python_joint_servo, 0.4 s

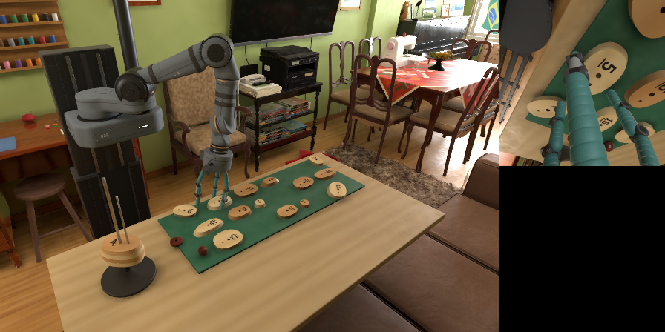R joints -39 -13 60 127 -71 9 -49, 349 247 830, -1 -22 -98, 21 95 -22, 87. Torso joints 865. Base. Camera 1218 -214 1526, -70 51 -49, 59 81 -1
arm.servo_j([-0.676, -0.224, 1.053, 2.216, -1.241, 0.162, -0.859])
arm.gripper.move(0.087)
torso.move(0.865)
base.move(0.000, 0.000, 0.000)

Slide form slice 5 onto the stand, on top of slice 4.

arm.servo_j([-0.633, -0.291, 1.067, 2.204, -1.285, 0.154, -0.794])
arm.gripper.move(0.067)
